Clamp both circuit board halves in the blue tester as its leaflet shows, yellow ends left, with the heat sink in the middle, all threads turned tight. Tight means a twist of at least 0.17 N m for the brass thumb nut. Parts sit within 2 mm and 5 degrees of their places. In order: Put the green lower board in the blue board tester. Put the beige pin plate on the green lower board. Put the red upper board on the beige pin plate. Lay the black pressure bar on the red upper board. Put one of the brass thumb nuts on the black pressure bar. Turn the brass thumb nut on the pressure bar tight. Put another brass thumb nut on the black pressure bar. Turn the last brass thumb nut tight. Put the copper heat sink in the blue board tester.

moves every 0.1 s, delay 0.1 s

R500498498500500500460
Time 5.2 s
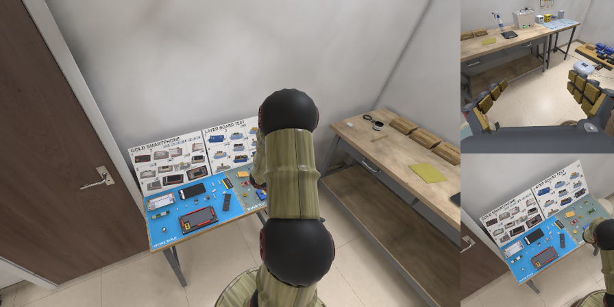C544 R586683368587546484484497401132e525555337

R497499505500499501460
R493500515500498503460
R486502529501497507500
R480504542501495512500
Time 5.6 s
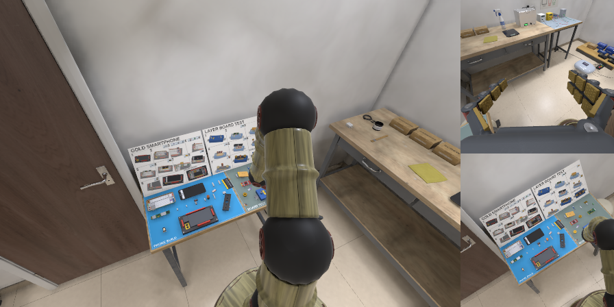C544 R585683373587548486486497401132e525555338

R476505552502492516460
R474504557503489518460
R472504559503488519460
R472503560504487520460
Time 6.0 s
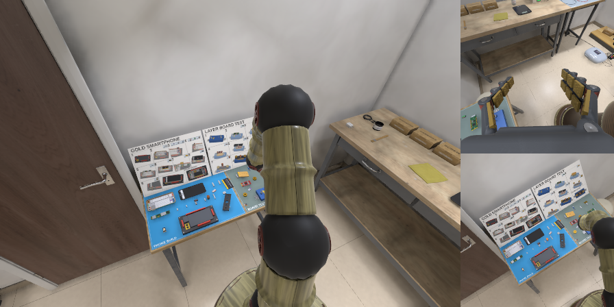C544 R573686396574568497499497400099e524553338

R472503561505486520461
R472503561505486519500
R471504561506485518500
R471504561507485518500
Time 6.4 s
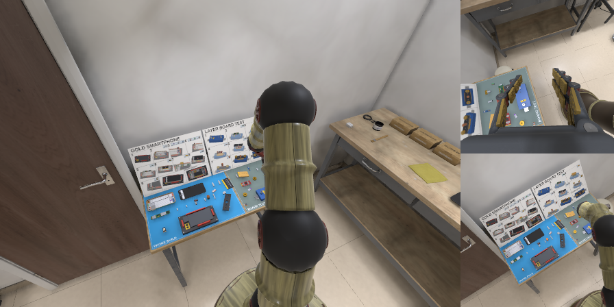C544 R563688418556582511515503401067e524552340

R472504561508485517500
R472504560508485517500
R472504559509484516500
R473504559511484516500
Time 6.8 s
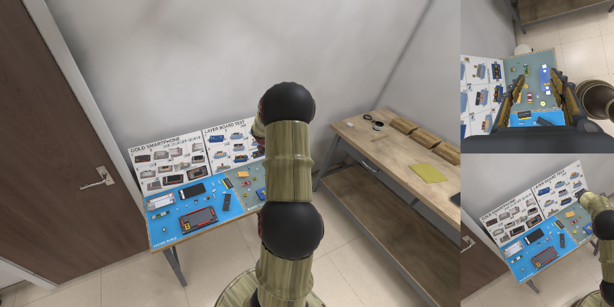C544 R550691446529591529534519408060e527557347

R476506553511485514500
R479506544510487513500
R485507532509490510500
R491506521507493506500
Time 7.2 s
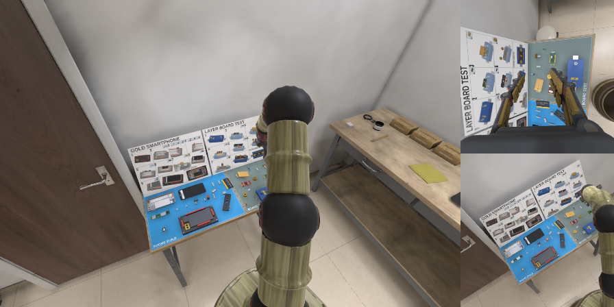C544 R542694463509590542543535417060e530562353

R495505509504496503500
R498501502
hold
hold
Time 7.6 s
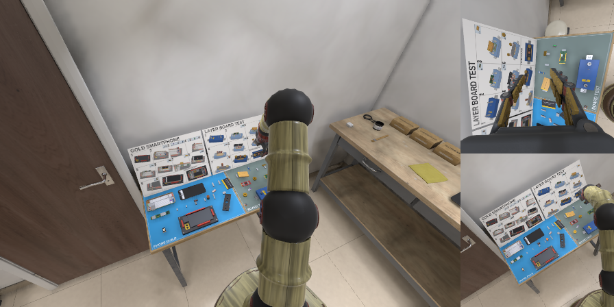C544 R540696467503588547546540421060e531565356

hold
hold
hold
R500497497
hold
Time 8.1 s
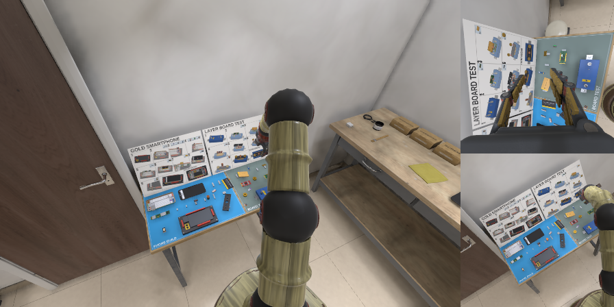C544 R540696467503588547546540421060e532565356

hold
hold
R500498498
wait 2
R500502498e500507504
